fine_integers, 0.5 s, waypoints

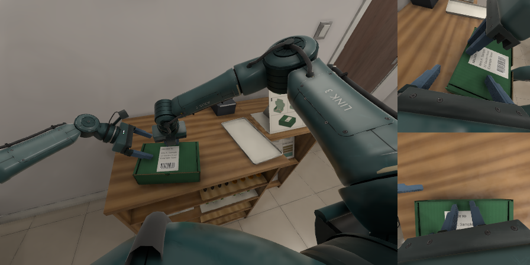R 522 -18 85, 36 0 -93, -1 -100 0, 28. L 532 74 85, 1 -76 -65, -100 1 -2, 104. Base. Head -15 42. Camera 109 -22 500, 72 -19 -67, -26 -97 0
52201,-1845,8534,30859,-225,5790,2773,53150,7365,8507,17012,-17275,8061,10446,0,0,0,-2614,7340

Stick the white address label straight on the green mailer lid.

47558,-1453,7825,30901,-104,5481,2808,53206,7474,7998,17129,-17452,7955,10439,-30,-6,0,-2611,7339
